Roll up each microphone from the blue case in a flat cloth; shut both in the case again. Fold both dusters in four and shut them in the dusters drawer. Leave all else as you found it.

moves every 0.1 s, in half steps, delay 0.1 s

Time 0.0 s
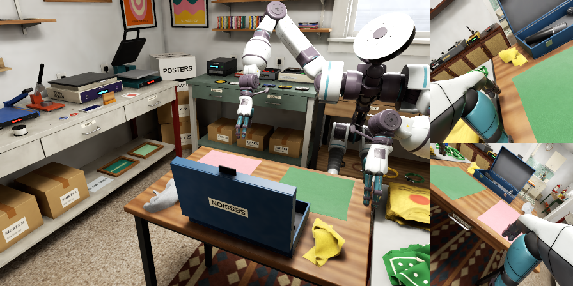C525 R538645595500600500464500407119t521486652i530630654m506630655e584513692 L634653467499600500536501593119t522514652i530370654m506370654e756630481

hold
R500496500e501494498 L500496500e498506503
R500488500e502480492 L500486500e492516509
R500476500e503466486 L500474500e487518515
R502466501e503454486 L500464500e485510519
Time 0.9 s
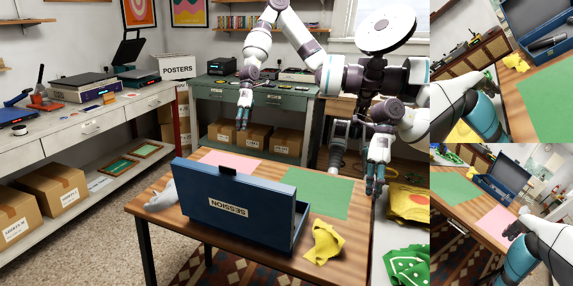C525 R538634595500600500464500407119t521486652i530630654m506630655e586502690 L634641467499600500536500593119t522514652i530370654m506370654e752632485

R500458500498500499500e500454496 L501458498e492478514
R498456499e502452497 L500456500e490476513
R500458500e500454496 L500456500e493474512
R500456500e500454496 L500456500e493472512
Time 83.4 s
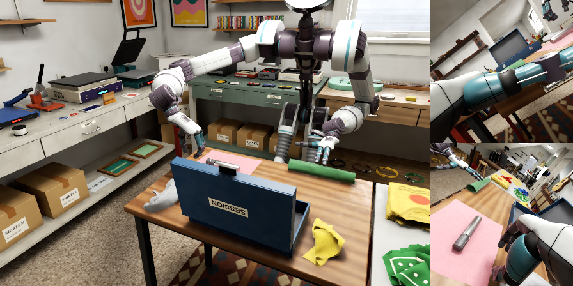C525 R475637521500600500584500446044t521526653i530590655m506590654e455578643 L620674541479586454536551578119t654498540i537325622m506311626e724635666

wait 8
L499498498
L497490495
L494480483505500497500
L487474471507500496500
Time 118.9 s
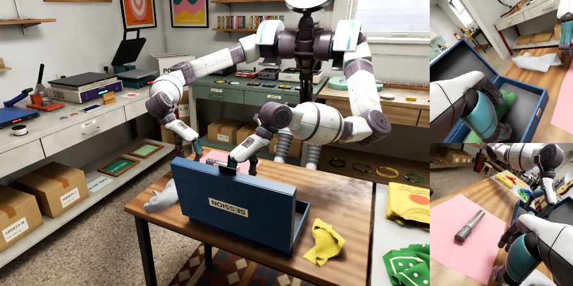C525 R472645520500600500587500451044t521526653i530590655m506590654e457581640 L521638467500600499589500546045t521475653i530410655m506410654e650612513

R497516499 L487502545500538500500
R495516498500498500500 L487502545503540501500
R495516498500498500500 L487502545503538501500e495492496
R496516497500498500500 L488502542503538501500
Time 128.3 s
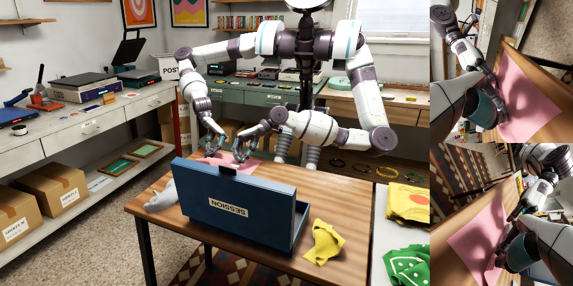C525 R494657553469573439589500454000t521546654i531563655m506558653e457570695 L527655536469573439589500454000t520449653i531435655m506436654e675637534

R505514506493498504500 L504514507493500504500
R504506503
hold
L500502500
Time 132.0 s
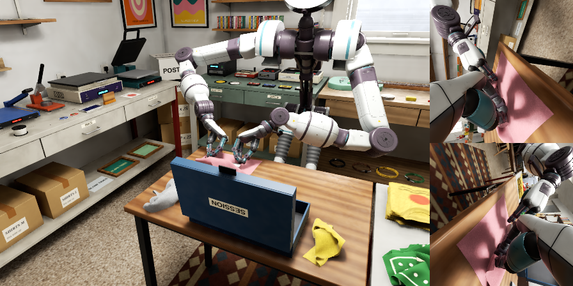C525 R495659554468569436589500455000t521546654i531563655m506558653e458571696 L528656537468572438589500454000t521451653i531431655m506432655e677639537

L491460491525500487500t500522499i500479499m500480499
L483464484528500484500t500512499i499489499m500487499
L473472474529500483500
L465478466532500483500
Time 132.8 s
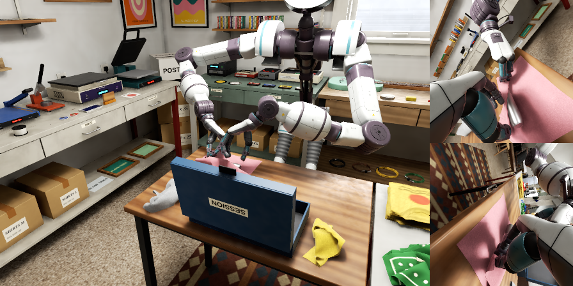C525 R495659554468569436589500455000t521546654i531563655m506558653e458571696 L519646529485594470589500454049t521477653i530407655m505408654e658627523

L455510456528500485500
L451514453528500485500
L456518458525498487500
L461516464521498489500
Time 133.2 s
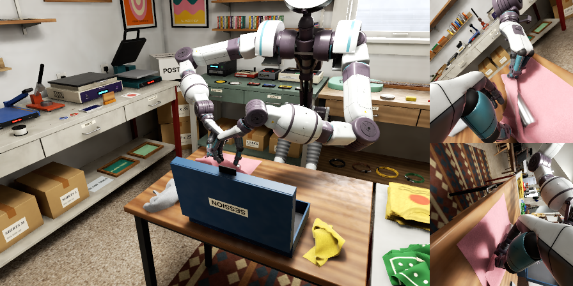C525 R495659554468570436589500455000t521546654i531563655m506558653e458571696 L510648521495599490589500454049t521476654i530407655m505408654e645622521

R500500500 L473512474514500493500
L484506481509500495500
L494502492
hold
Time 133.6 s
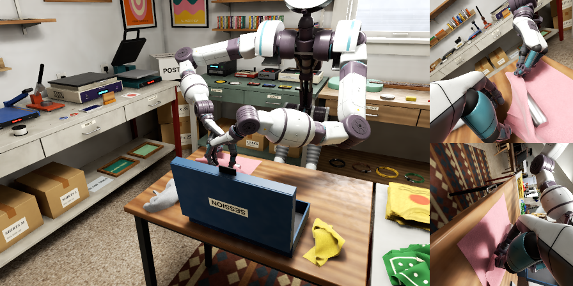C525 R495659554468570436589500455000t521546654i531563655m506558653e458571696 L506650517500600500589500454049t521476654i530407655m505408654e636619521

hold
hold
L500504500500502500500t500497500i500502500m500502500
L500506500500504500500m500501500
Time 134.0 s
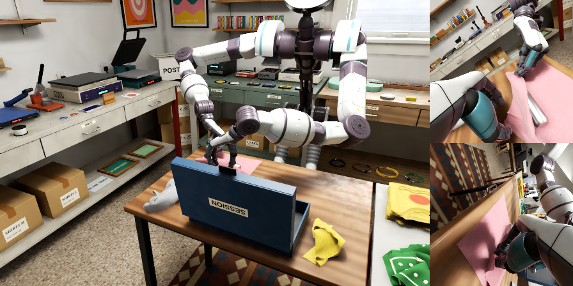C525 R495659554468569436589500455000t521546654i531563655m506558653e458571696 L505650517500600499589500454048t521476654i530407655m505408654e635619521

L503512501500508500500t501491498i500506499m500503499
L503518501501510502500t500499500i500501500m501500500
L503524501501514502500t500501500i500501500m500501500
L503526501500516500500i500499500e496496500
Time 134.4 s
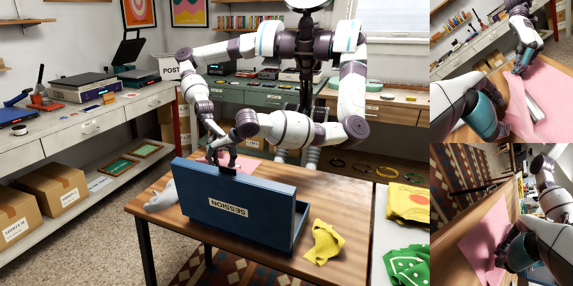C525 R495659554468570436589500455000t521546654i531563655m506558653e458571696 L506653517499600500586500449041t521471653i529411654m506410654e635619521

L503524501500516500500
L503520501500512500500
L504516503502508499500
L503510501502506499500
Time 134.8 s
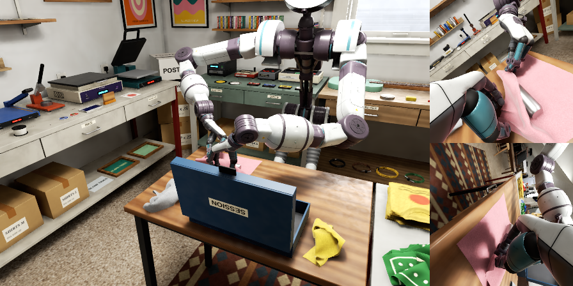C525 R495659554468570436589500455000t521546654i531563655m506558653e458571696 L507658517499600500581500441042t521473653i530411654m506410654e634619521

L500504500
hold
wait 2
L500504500
L500512500497500499500
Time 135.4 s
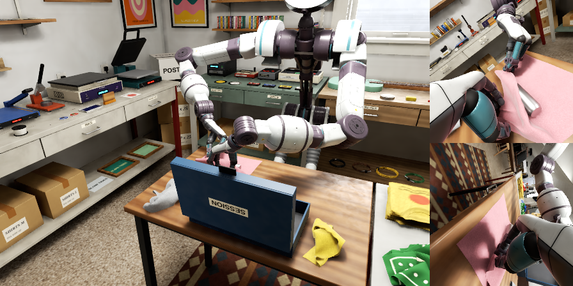C525 R495659554468569436589500455000t521546654i531563655m506558653e458571696 L507659517500600501579501439042t521473653i530411654m506410654e634619522

L500516500
L500512500
L502510499
hold
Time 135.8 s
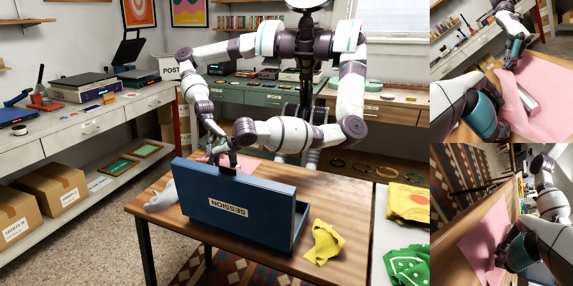C525 R495659554468569436589500455000t521546654i531563655m506558653e458571696 L507661517500600500579500439042t521473653i530411654m506410654e634619522

L502508499
Li501499501
hold
hold
L502508499t500497500i500502500m500503500
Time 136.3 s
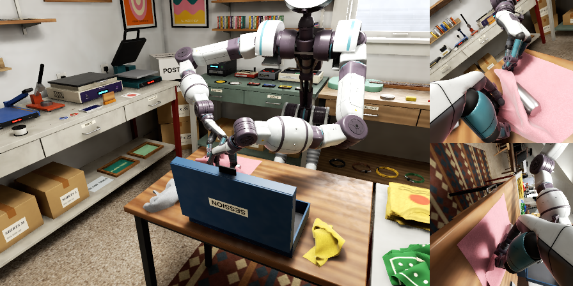C525 R495659554468569436589500455000t521546654i531563655m506558653e458571696 L506660517500600500580500439042t521473653i530411654m506410654e634620522

Lt500495500i500505500m500504500
Lm500504500
Lt500496500i500505500m500504500
Lt500496500i500505500m500504500
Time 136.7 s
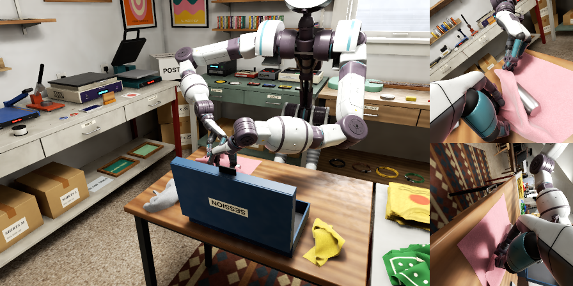C525 R495659554468569436589500455000t521546654i531563655m506558653e458571696 L506660517499600500580500439035t521470653i530414655m506414654e634620522

Lt500496500i500506500m500504500
L501508497t500496500i500506500m500504500
Lt500496500i500506500m500504500
Lt500496500i500507499m500504500
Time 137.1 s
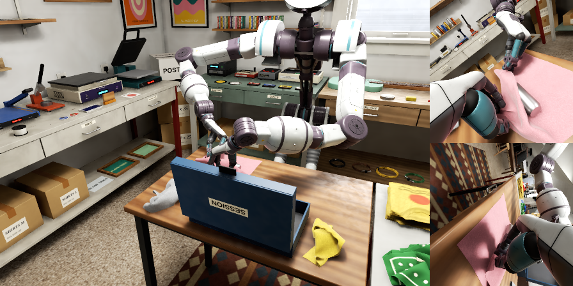C525 R495659554468569436589500455000t521546654i531563655m506558653e458571696 L506660517499600500580500439026t521465653i530418655m506419654e634620522

Lt500496500i500507499m500504500
Lt500496500i500506499m500504500
Lt500496500i500505500m500504500
Lt500496500i500504500m500505500
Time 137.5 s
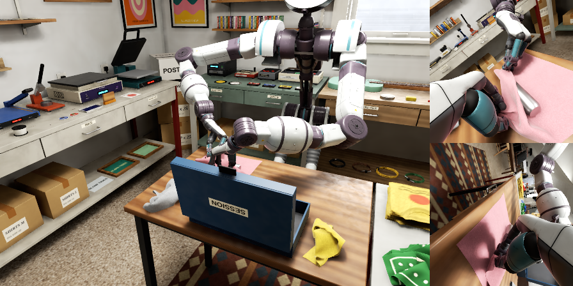C525 R495659554468569436589500455000t521546654i531563655m506558653e458571696 L507660517500600500580500439016t522461653i530425654m506424654e633619522

Lt500495500i500505500m500505500
Lt500495500i500505500m500505500
L502508499t500494500i500506500m500505500
Lt500494499i500506499m500505500
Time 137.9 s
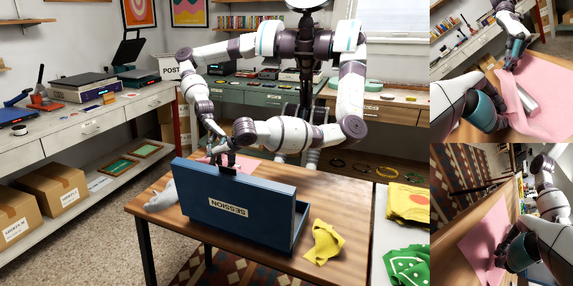C525 R495659554468569436589500455000t521546654i531563655m506558653e458571696 L506660517500600500579500439006t522456654i530429655m506430654e633619522

Lt499494499i500507499m500505500
Lt499495500i500502499m500505500
Lm500505500
Lt500495500
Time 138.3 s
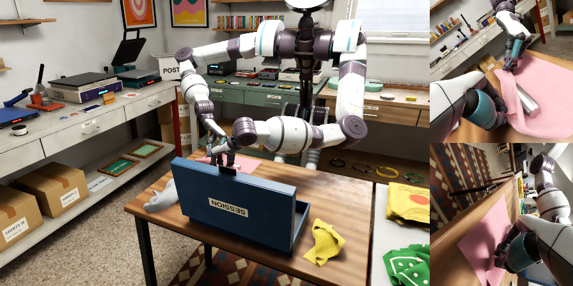C525 R495659554468569436589500455000t521546654i531563655m506558653e458571696 L506660517500600500579500439000t521450653i530433655m506436655e633619522

Lt501495498i500504499m500502499
Lt501487495i499510497m501505497
Lt502478491i499516494m501508495
Lt502477490i499517493
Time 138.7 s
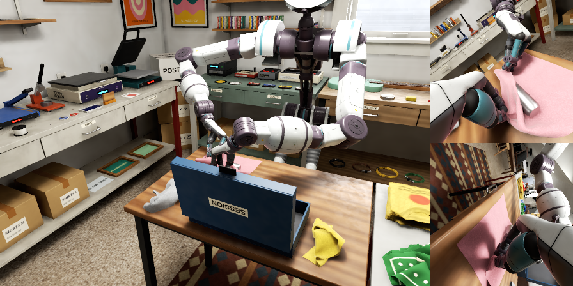C525 R495659554468569436589500455000t521546654i531563655m506558653e458571696 L506660517500600500579500439000t521447653i530434655m506438655e633619522

Lt503478491m501508496
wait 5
L502510499
hold
L501508497
hold
hold
hold
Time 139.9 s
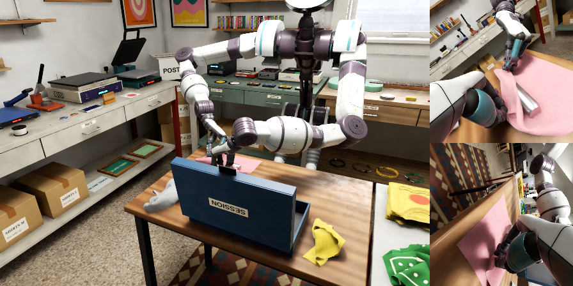C525 R495659554468569436589500455000t521546654i531563655m506558653e458571696 L506660517500600500579500439000t522446652i530434655m506438655e633619522

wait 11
L504506498
L504504498498498501500
L506500499
L509494500496498502500
L512486501495498503500
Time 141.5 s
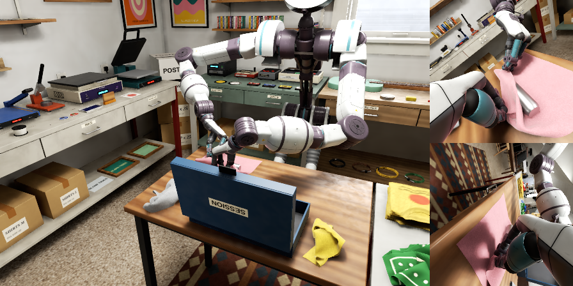C525 R495659554468569436589500455000t521546654i531563655m506558653e458571696 L507660517499600499580500440000t522446652i530434655m506438655e634620522

L510482502495496503500
L510482502495496503500
L507486501
L505490502497498504500
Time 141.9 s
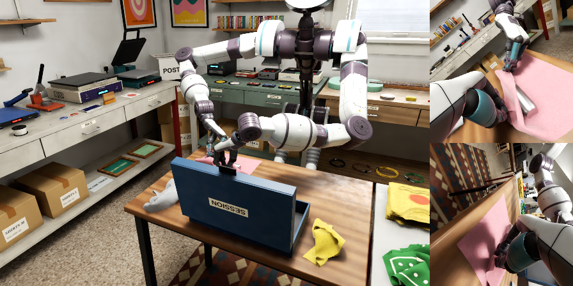C525 R495659554468569436589500455000t521546654i531563655m506558653e458571696 L509657517497600495581499442000t522446653i530434655m506439655e638620521

L503494501
hold
hold
hold
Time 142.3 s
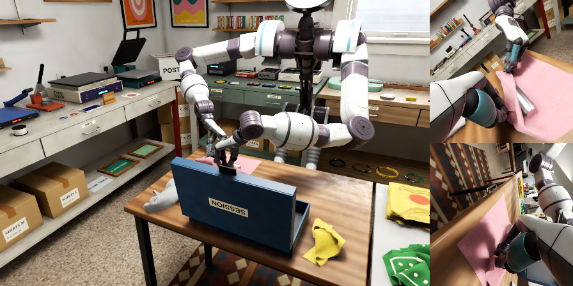C525 R495659554468569436589500455000t520546654i531563655m506558653e458571696 L510656517496600494582500443000t522446653i530434655m506439655e640620521

hold
L500500500
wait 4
L503498501498500501500
L504494503496498502500
L508488507495498503500
L514484509491496505500
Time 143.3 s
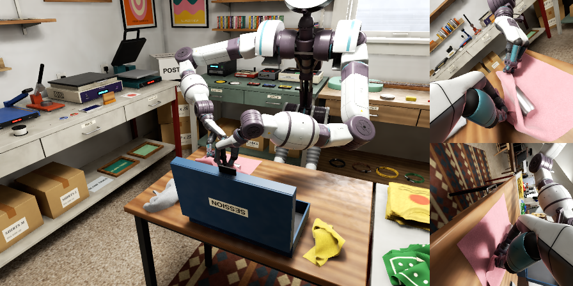C525 R495659554468570436589500455000t520546654i531563655m506558653e458571696 L510655518495600493582500443000t522446653i530434655m506439655e641620521

L518480513490494507500
L520478517488494508500
L523478518485494510500
L524480519483494511500
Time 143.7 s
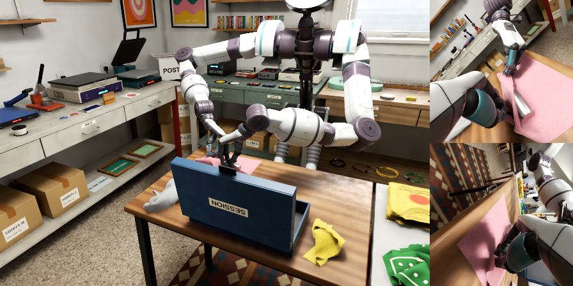C525 R495659554468569436589500455000t520546654i531563655m506558653e458571696 L513651520491598485584500446000t522446653i530434655m506439654e646622521

L525486523483494511500
L525488523483494511500
L526492525480494510500
L524498526480494510500
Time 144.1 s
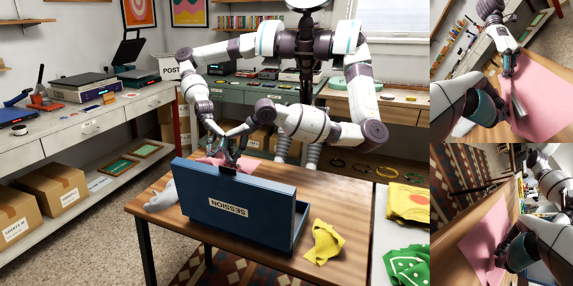C525 R495659554468569436589500455000t520546654i531563655m506558653e458571696 L518647524484595473587500450000t522446652i530434655m506440654e655624522

L524504528480496510500
L524506528479496511500
L522512529479496511500
L521514527480498513500
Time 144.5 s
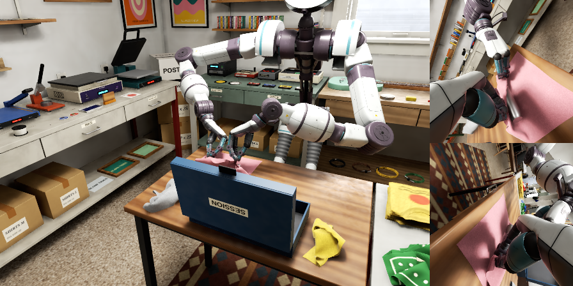C525 R495659554468569436589500455000t520546654i531563655m506558653e458571696 L523648529479589459588499453000t522446652i530434655m506440654e663628525

L518520527480500510500
L516524528480500510500
L513526525480500510500
L513530520480500510500
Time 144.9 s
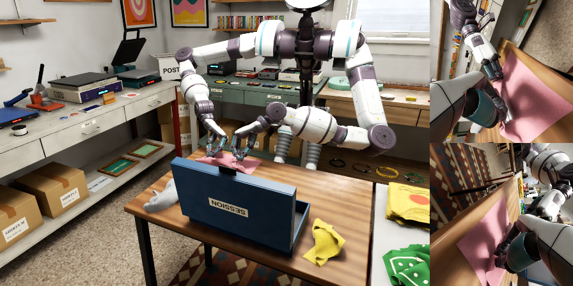C525 R495659554468570436589500455000t520546654i531563655m506558653e458571696 L526652534473580447589500454000t522446652i530434655m506440654e670634530

L508528516480500510500
L506526512482500509500
L505518509488500506500
L503514505493500504500
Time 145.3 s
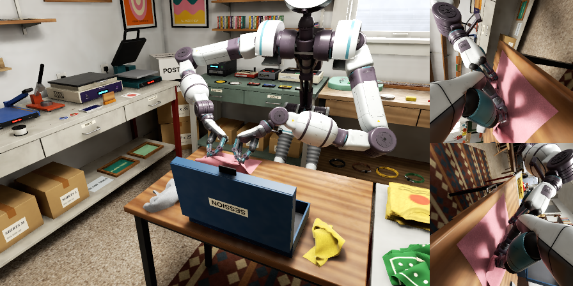C525 R495659554468569436589500455000t520546654i531563655m506558653e458571696 L527656536468571438589500454000t522446652i530434655m506440654e675639537

L501506502
L500504500498500501500
hold
hold
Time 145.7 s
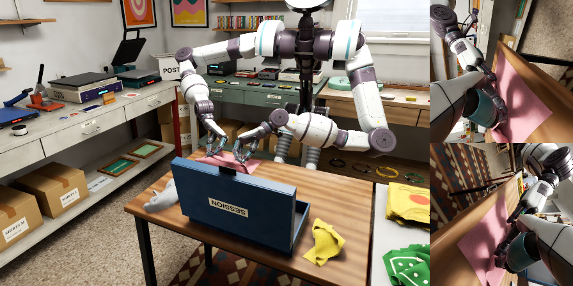C525 R495659554468569436589500455000t520546654i531563655m506558653e458571696 L527658536467569436589500454000t522446652i530434655m506440654e677640539

hold
hold
L500500500
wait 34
L501500502
R501500502 L504500503
R503500505 L506500508
R503498510500502500500 L508498512
R504498512 L512498514
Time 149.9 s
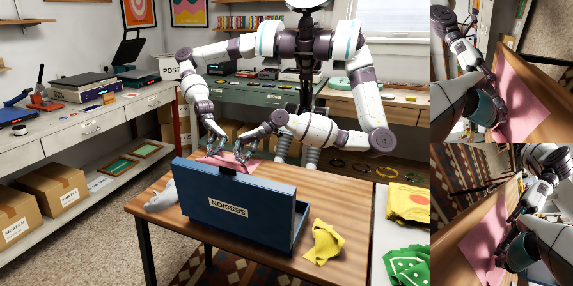C525 R495659555468569436589500455000t520547654i531563655m506558654e458571697 L528658537467569436589500454000t522446652i530434655m506440654e677641539

R505500513 L512498514
R504500512 L513500516
R506500512 L513500516
R506498512 L514500518
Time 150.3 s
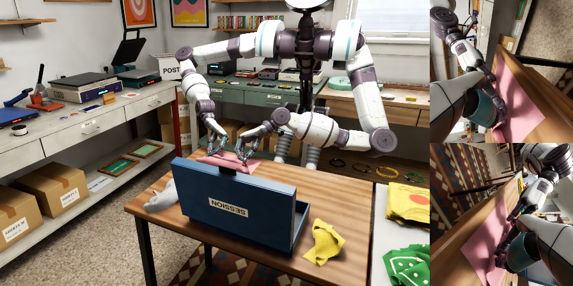C525 R496659557467570436589500454000t520547654i531563655m506558654e458570699 L530657540467569436589500454000t522446652i530434655m506440654e679642541

R506500512 L514500518
R505500513 L512500519
R504500512 L511500517
R506502511 L508502516
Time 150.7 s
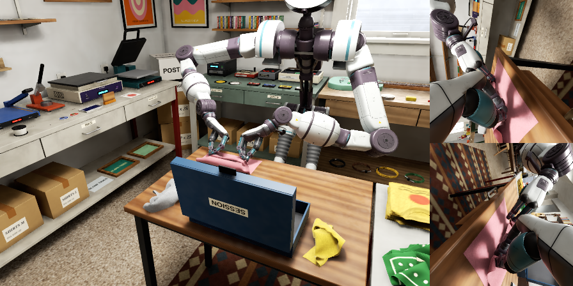C525 R497659559467569436589500454000t520547654i531563655m506558654e458569700 L533657544467569436589500454000t522446652i530434655m506440654e681643543

R505502509 L507502514
R504500507 L506502511
R501500506 L505500506
hold
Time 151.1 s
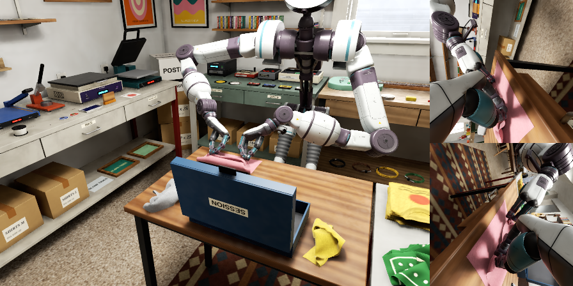C525 R498659561467569436589500454000t520547654i531563655m506558654e459568702 L534658546467569436589500454000t522446652i530434655m506440654e682643544

R500500500
hold
hold
hold
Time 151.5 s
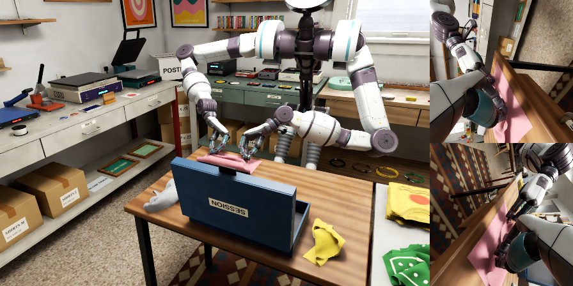C525 R498659562467569436589500454000t520547654i531563655m506558654e459568702 L535658547467569436589500454000t522446652i530434655m506440654e683644544

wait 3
R499500503t503520493i498489495m500499498 L502500499t502483493i499513495m500503498
R496500505t502505497i499507501m500512501 L504500500t501500498i500498499m500490500
R494500505t501487499i499518501m500527503 L507500501t500521501i500484500m500482500
R494500505t501478500i499522499m500520501 L509500500t500523502i500479500m500478501
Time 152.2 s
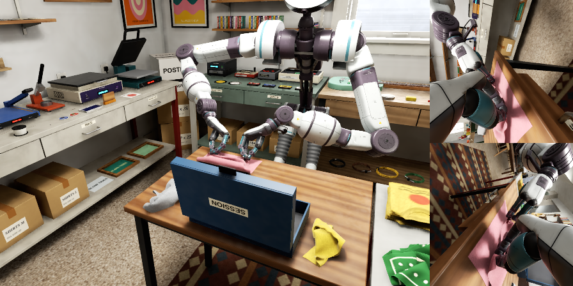C525 R498659562467570436589500454000t520550652i530568656m506566654e459567702 L535658547467569436589500454000t521446652i530432655m506436653e683643544

R496500505t500479501i499518499m500516500 L508500498t500523501m500483501
R497500506t500490500m500508499 L508500498t500511500m500488501
R497500506i500503500 L508500498
R497502506 L508500498e508494494
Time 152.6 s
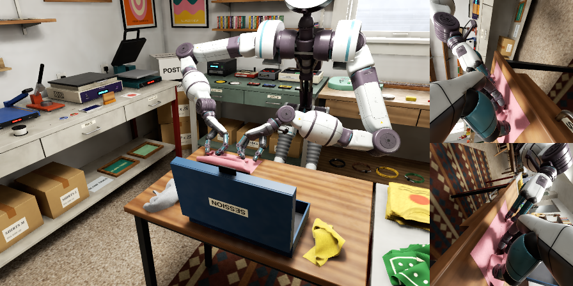C525 R497659563467569436589500454039t521528653i529588655m506587654e459566703 L537658547467569436589500454038t522471653i530412655m506413655e685643544

R494500505 L506500499
R494500505 L506500499
hold
hold
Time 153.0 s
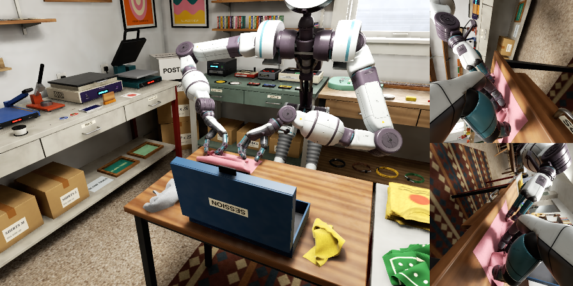C525 R496659564467570436589500454040t521528653i530588655m506588654e459564703 L538658546467569436589500454040t522472653i530412655m506411655e686642544

hold
R502496504 L502498504
R504490512502502499500 L505494506502500499500
R504480516503506496500 L512488510504500500500
R504476516504508491500 L517482511506500499500
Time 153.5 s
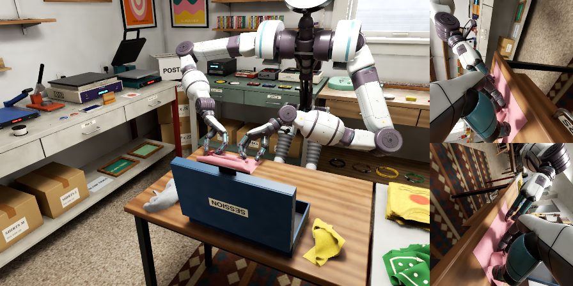C525 R496658565467570436589500454040t521528653i530588655m506588654e459563704 L539657547467570436589500454040t522472653i530412655m506411655e687642544

R503472510507512487500 L519476506509498495500
R500470504510516484500 L518470495512498494500
R497472499510520481500 L519468488514498493500
R495472494510524479500 L519470485516498492500
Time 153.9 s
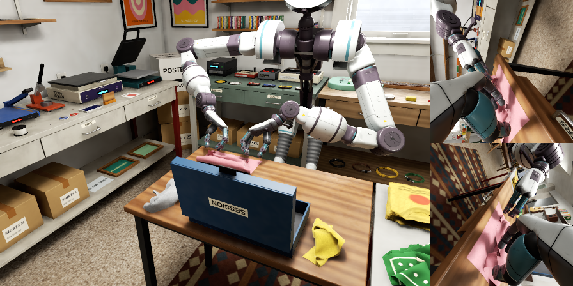C525 R496653568468575442584495447040t521528653i530588655m506588654e459558706 L542653548469574440589501455040t522472653i530412655m506411655e688640541

R494474489510524479500 L519470484518498491500
R494476489510524479500 L516468478518496491500
R498480488508524480500 L516472474518496491500
R503484487503524480500 L516472469518496491500
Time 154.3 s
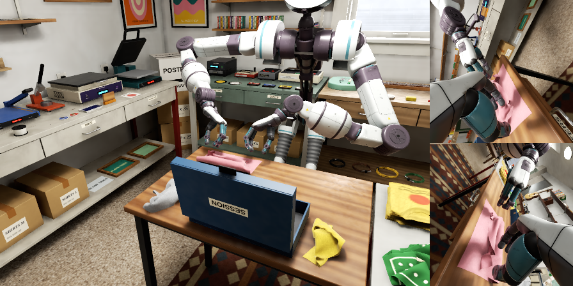C525 R495648567471583453573488433040t521528653i530588655m506588654e459557706 L547647546474582449590501456040t522472653i530412655m506411655e688636535

R506492486500526482500 L515476468518498491500
R510496484496526484500 L513478464516498492500
R515500481492528484500 L511484460514496493500
R516502483490528485500 L512486458515496494500
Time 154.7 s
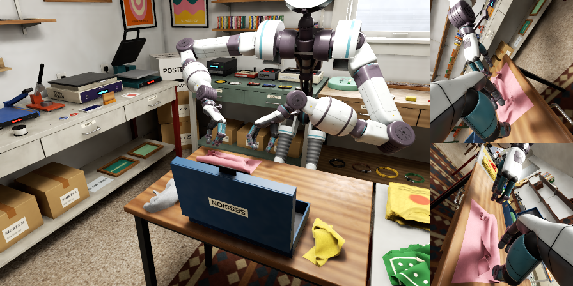C525 R497646564474588459558481421040t521528653i530588655m506588654e459560705 L550642540480589458591501458040t522472653i530412655m506411655e688630530

R516504483490528485500 L512490453515496494500
R517504480491528487500e504544491 L511490452515496494500
R517504480491528487500e507550492 L508494451514494493500
R517502480490530485500e511556494 L509494452514496493500
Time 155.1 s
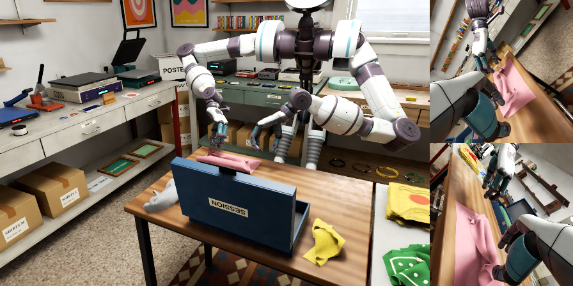C525 R500647561475588459539471413040t521528653i530588655m506588654e460567704 L552640531484593467592501460040t522472653i530412655m506411655e690625526

R516506483490530485500 L510492450512496494500
R518504482490528485500 L510492450513496495500
R518504482491528487500 L508494451513494495500
R518504482491528487500 L508492451513496495500
